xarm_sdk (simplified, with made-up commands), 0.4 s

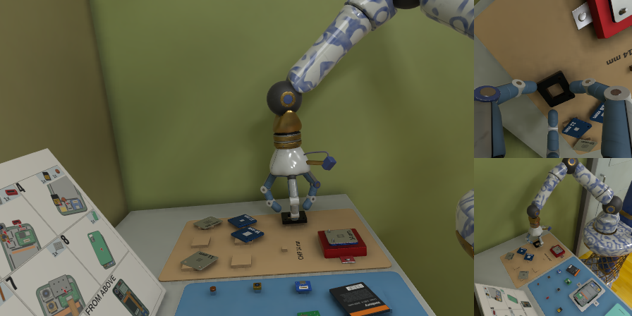R 496 -166 828, 0 0 -100, 79 62 0, 57, tips 0 -36 139, 32 18 138, -32 18 138. Camera 442 579 1126, 22 -95 -21, -97 -20 -11
arm.set_servo_cartesian([496.4, -165.7, 827.6, 179.8, -0.1, 128.2])
arm.set_gripper_position(341)
arm.move_thumb(0.0, -36.4, 138.8)
arm.move_index(31.6, 18.4, 138.4)
arm.move_middle(-31.7, 18.3, 138.5)

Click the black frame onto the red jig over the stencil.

arm.set_servo_cartesian([496.6, -166.4, 819.7, 179.8, -0.1, 128.1])
arm.set_gripper_position(343)
arm.move_thumb(0.0, -36.5, 138.8)
arm.move_index(32.0, 18.8, 138.6)
arm.move_middle(-32.0, 18.5, 138.6)
